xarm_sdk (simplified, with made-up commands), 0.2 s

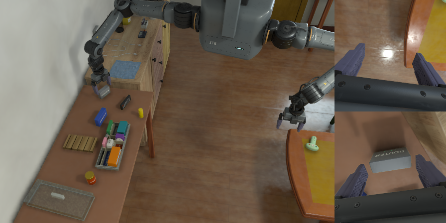R 264 -678 738, 0 0 -100, -96 27 0, 94. L 187 399 746, 0 0 -100, -14 99 0, 94. Base. Camera 1331 202 1974, -62 -26 -74, -37 93 -2
right.set_servo_cartesian([263.9, -677.9, 738.5, 180.0, 0.2, -105.7])
right.set_gripper_position(850)
left.set_servo_cartesian([187.2, 398.6, 745.6, -179.9, 0.0, -171.8])
left.set_gripper_position(850)
base.move(0.0, 0.0, 0.0)

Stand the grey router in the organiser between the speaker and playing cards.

right.set_servo_cartesian([263.9, -678.6, 728.6, 180.0, 0.2, -105.7])
left.set_servo_cartesian([187.1, 398.5, 745.6, -179.9, 0.0, -171.8])
base.move(0.0, -0.1, 0.0)
